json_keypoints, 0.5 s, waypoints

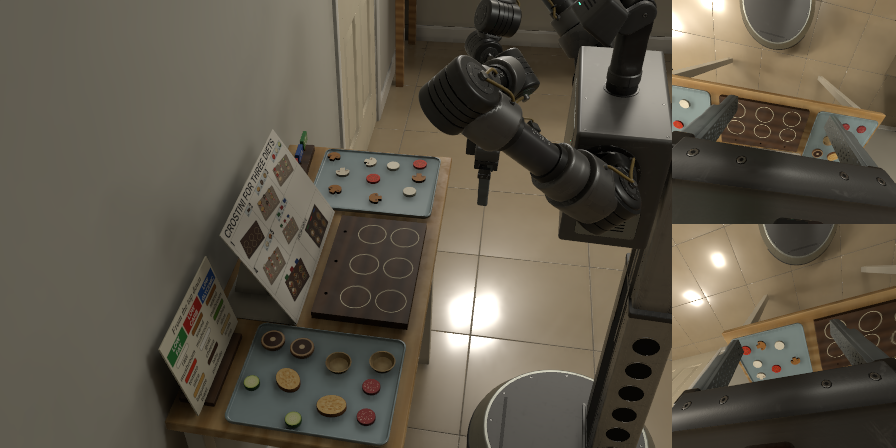R 342 -184 289, 0 0 -100, 0 100 0, 110. L 295 116 344, 0 0 -100, 0 100 0, 110. Base. Camera 232 1431 1346, 22 -73 -65, -97 -25 -5
{"right": {"points": [341.8, -184.1, 408.6, 341.9, -248.6, 288.4, 342.0, -118.6, 288.8]}, "left": {"points": [294.8, 116.0, 464.4, 294.6, 181.1, 344.5, 294.7, 51.1, 344.4]}, "base": [0.0, 0.0, 0.000]}

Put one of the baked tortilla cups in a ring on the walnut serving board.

{"right": {"points": [341.4, -182.1, 409.4, 341.5, -246.8, 289.2, 341.6, -116.8, 289.5]}, "left": {"points": [294.4, 117.7, 464.8, 294.3, 182.6, 344.7, 294.4, 52.6, 344.8]}, "base": [0.0, 0.0, 0.225]}
